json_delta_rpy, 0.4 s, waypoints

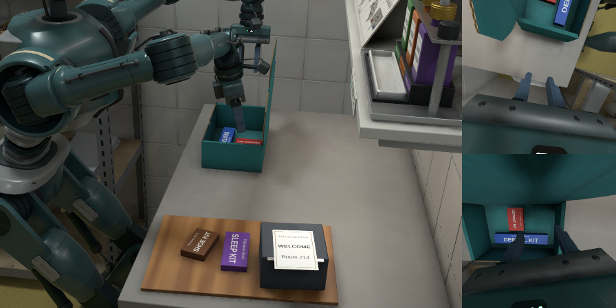R 441 60 912, 21 4 -98, 22 -97 0, 61. L 430 350 946, 0 -18 -98, -100 -1 0, 30. Base. Camera 586 -1295 1555, -11 87 -48, 99 13 2

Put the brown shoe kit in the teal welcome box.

{"right": {"position": {"x": -28.9, "y": -146.6, "z": 8.1}, "rotation": {"roll": 0.0, "pitch": 0.4, "yaw": 24.6}}, "left": {"position": {"x": -0.3, "y": 0.1, "z": 0.2}}}
